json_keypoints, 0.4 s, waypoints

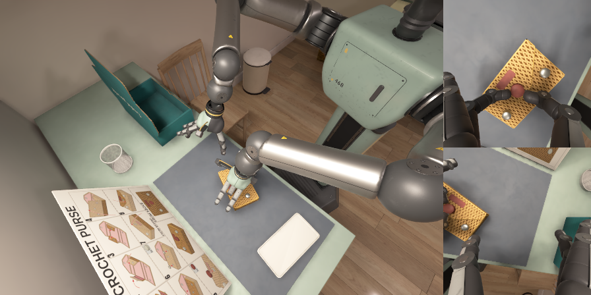R 608 -166 156, 35 2 -94, 58 -79 20, 126, tips 0 -76 145, 23 102 130, 0 74 147, -23 102 130. L 573 -1 66, 8 -16 -98, -87 -49 1, 18, tips 0 19 129, 23 -102 130, 0 -17 131, -23 -102 130. Base. Camera 715 235 801, -20 -47 -86, -87 48 -6
{"right": {"points": [565.9, -169.4, 267.9, 565.1, -108.9, 141.1, 650.4, -224.0, 169.9], "thumb": [0.0, -75.6, 145.0], "index": [23.0, 101.9, 129.9], "middle": [0.0, 74.0, 146.6], "ring": [-23.0, 101.9, 129.9]}, "left": {"points": [563.3, 17.9, 183.9, 556.7, -10.5, 65.9, 589.8, 8.4, 65.7], "thumb": [0.0, 18.9, 129.0], "index": [23.0, -101.8, 129.9], "middle": [0.0, -16.9, 130.9], "ring": [-23.0, -101.8, 129.9]}, "base": [0.0, 0.0, 0.000]}

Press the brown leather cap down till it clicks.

{"right": {"points": [565.9, -169.2, 268.0, 565.1, -108.9, 141.1, 650.4, -223.9, 170.0], "thumb": [0.0, -76.7, 144.9], "index": [23.0, 103.1, 128.6], "middle": [0.0, 73.7, 146.4], "ring": [-23.0, 103.1, 128.6]}, "left": {"points": [563.3, 18.1, 182.3, 561.7, -7.4, 64.4, 584.8, 5.7, 64.2], "thumb": [0.0, 13.9, 129.1], "index": [23.0, -102.3, 129.5], "middle": [0.0, -9.0, 131.0], "ring": [-23.0, -102.3, 129.5]}, "base": [0.0, 0.1, 0.000]}
